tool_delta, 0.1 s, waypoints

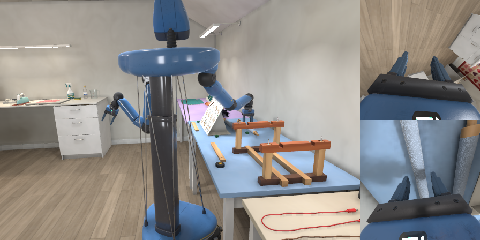R 569 500 1923, 0 100 0, -100 -1 -7, 54. L -583 401 1749, -51 85 13, -86 -49 -16, 60. Base. Camera 1371, -1 23 97, 100 3 0

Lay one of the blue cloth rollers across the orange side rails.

R499499534501500501500 L500500500 B500500500
